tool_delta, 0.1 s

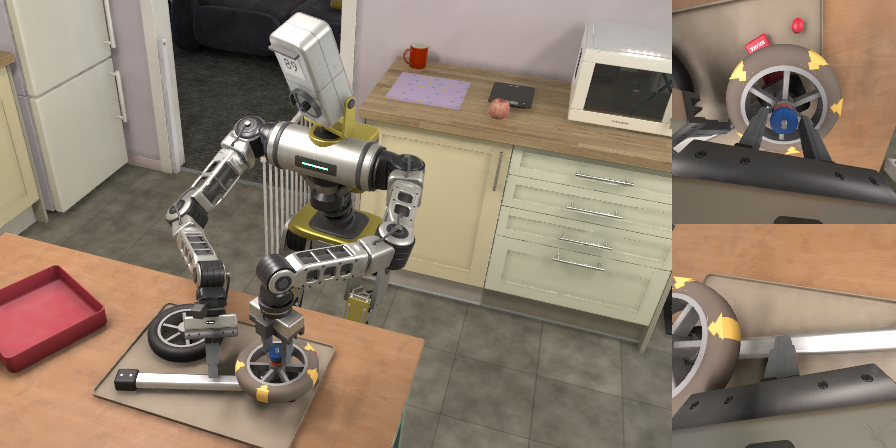R -224 1072 992, 8 76 -64, -99 0 -13, 0. L -87 1002 986, 0 100 0, 77 0 -64, 43. Base. Camera 1118, 2 56 83, 100 -4 0

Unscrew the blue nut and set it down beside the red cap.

R491500510500497500500 L499501501500500500460 B500500500
